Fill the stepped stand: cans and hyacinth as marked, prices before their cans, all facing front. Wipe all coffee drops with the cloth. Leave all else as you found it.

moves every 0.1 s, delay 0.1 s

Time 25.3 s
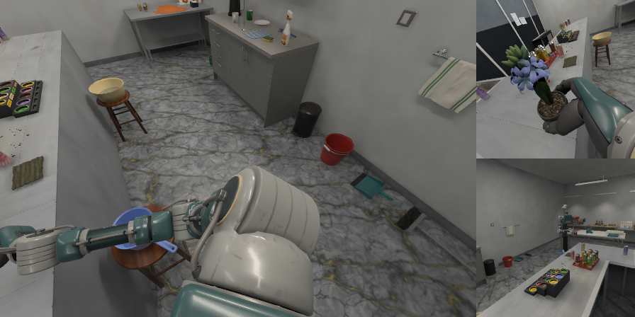C551 R344634269428552455448500585063t516508624i523587626m506585625r490543556l478542551e470627294 E424551

B476460513
B477463513
B478465512
B480468511
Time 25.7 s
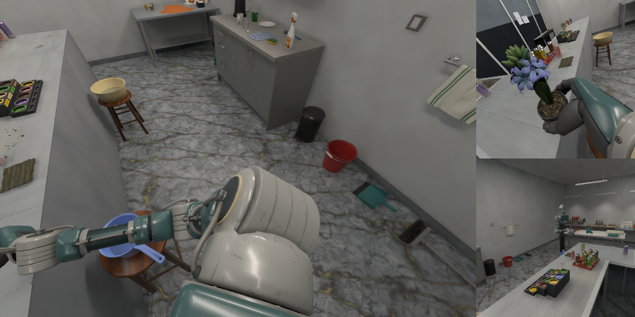C552 R344634269428552455448500585063t516508624i523587626m506585625r490543556l478542551e470627294 E424551

B482470510
B484473509
B486476508
B487479507
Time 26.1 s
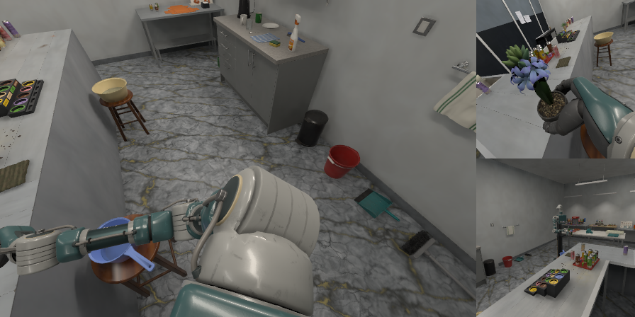C551 R344634269428552455448500585063t516508624i523587626m506585625r490543556l478542551e471627294 E424551

B489482506
B490485505
B493488504
B494491503
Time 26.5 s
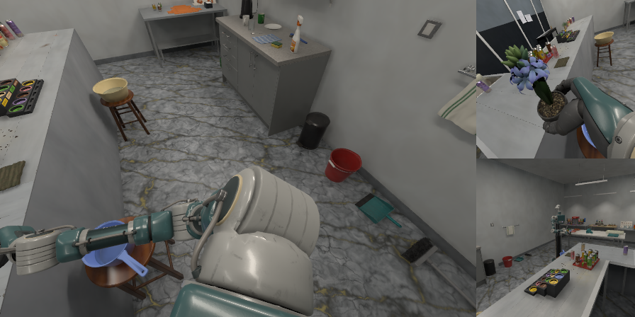C551 R344634269428552455448500585063t516508624i523587626m506585625r490543556l478542551e470627294 E424551

B496494502
hold
B500498501
B501496501
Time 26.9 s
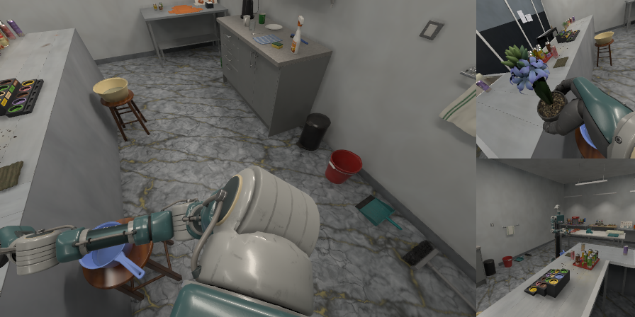C551 R344634269428552455447500585063t516508624i523587626m506585625r490543556l478542551e470627294 E424551

B502493502
B503489503
B504486504
B505482505
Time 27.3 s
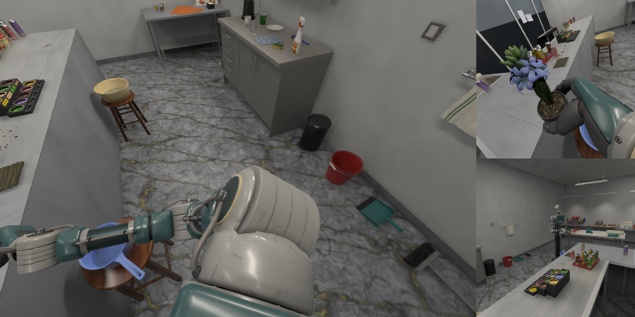C551 R345634269428553455448500585063t516508624i523587626m506585625r490543556l478542551e471627295 E424551

B506480505
B507477506
B508474507
B508470508
